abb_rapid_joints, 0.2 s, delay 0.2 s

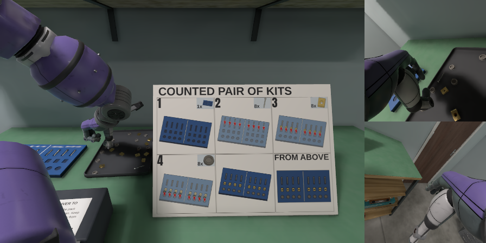R joints -52 63 134 130 106 -79 19, 332 -398 239, 17 0 -98, 98 0 17, 96, tips 15 -12 123, 21 106 124, 4 106 125, -13 107 122. L joints 25 133 -30 111 79 -66 133, 344 599 40, -5 15 -99, 27 -95 -15, 11, tips 17 -28 106, 18 -66 108, 6 -44 74, -10 -40 66. Torso joints 257. Base. Head 45 27. Camera 195 65 369, 63 63 -45, 71 -71 0
T_ROB_R: MoveAbsJ [-52.4,62.7,134.1,130.1,105.9,-78.7,18.9], vmax, fine, tool0;
T_ROB_R: g_MoveTo 96.0;
T_ROB_R: Set_thumb [15.0,-12.1,123.1];
T_ROB_R: Set_index [21.1,105.7,124.2];
T_ROB_R: Set_middle [4.0,106.4,125.3];
T_ROB_R: Set_ring [-12.5,106.8,121.6];
T_ROB_L: MoveAbsJ [25.1,132.9,-29.8,111.5,79.1,-65.7,133.3], vmax, fine, tool0;
T_ROB_L: g_MoveTo 11.4;
T_ROB_L: Set_thumb [17.2,-28.2,106.1];
T_ROB_L: Set_index [17.9,-65.6,107.9];
T_ROB_L: Set_middle [5.9,-43.5,74.0];
T_ROB_L: Set_ring [-9.9,-40.4,65.8];
Set_torso [256.7];
Set_base [0.0,0.0,0.0];
Set_head [45.1,26.5];

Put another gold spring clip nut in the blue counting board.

T_ROB_R: MoveAbsJ [-52.4,62.7,134.1,130.1,106.0,-78.6,18.9], vmax, fine, tool0;
T_ROB_R: Set_thumb [14.9,-12.0,123.1];
T_ROB_R: Set_index [21.1,105.6,124.3];
T_ROB_R: Set_middle [3.9,106.3,125.3];
T_ROB_R: Set_ring [-12.6,106.7,121.6];
T_ROB_L: MoveAbsJ [22.6,132.0,-27.2,111.3,78.0,-66.2,134.7], vmax, fine, tool0;
T_ROB_L: g_MoveTo 11.9;
T_ROB_L: Set_index [17.9,-65.5,107.9];
T_ROB_L: Set_middle [5.8,-43.7,73.3];
T_ROB_L: Set_ring [-9.9,-40.4,65.3];
